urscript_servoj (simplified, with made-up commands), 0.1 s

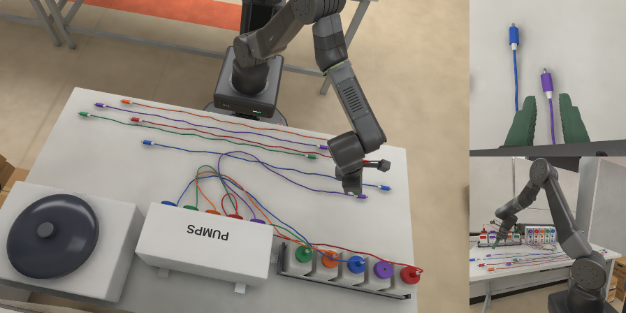R joints -39 39 72 29 53 -66, 513 407 70, -1 49 -87, 100 1 0, 24. Torso joints 347. Base. Camera 967 61 972, -46 -4 -89, -20 98 6
servoj([-0.6836, 0.6836, 1.2597, 0.5070, 0.9224, -1.1519])
rq_move(199)
set_torso([0.347])
set_base([0.000, 0.000, 0.0000])

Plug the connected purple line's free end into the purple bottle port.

servoj([-0.6912, 0.7088, 1.2492, 0.5161, 0.9193, -1.1788])
set_base([0.000, 0.000, -0.0002])
